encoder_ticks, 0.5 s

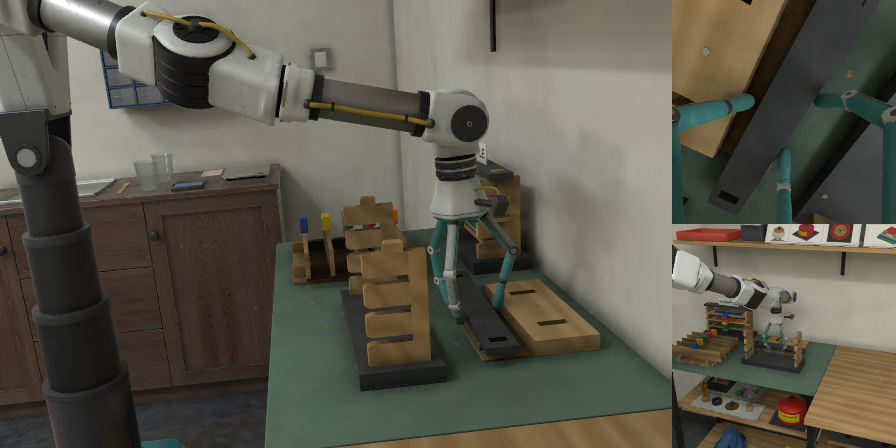R joints 60 23 -53 27 -124 73 0, 708 -300 825, 6 0 -100, -100 2 -6, 72, tips 0 -42 199, 37 21 199, -36 21 200. Torso joints 494. Base. Camera 476 -1205 1215, 4 97 -26, 99 -7 -8
2735,2311,1448,2356,639,2877,2053,72,0,-42,199,37,21,199,-36,21,200,494,0,0,2048

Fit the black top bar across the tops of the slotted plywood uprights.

2735,2311,1448,2356,639,2877,2053,43,0,-21,199,25,14,199,-25,14,199,494,0,0,2048
